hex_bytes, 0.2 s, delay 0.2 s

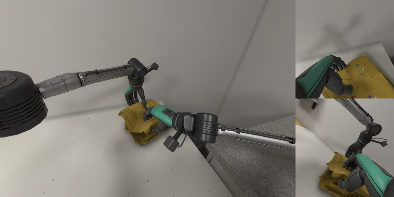R 13 333 330, -35 87 33, -55 -48 68, 41, tips 15 19 124, 21 75 125, 4 75 126, -12 76 122, -28 77 110. L -35 338 481, 28 95 -12, 60 -27 -76, 59, tips 15 -10 125, 21 -84 126, 4 -84 126, -12 -85 122, -27 -87 109. Base. Head -2 22. Camera 1271, 0 53 85, 100 -1 0

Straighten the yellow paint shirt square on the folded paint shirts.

80080080080A802803721800800800800800800800800800800800800800800800800800800800800800622800800800800800800800800800800800800800800800800800800800800
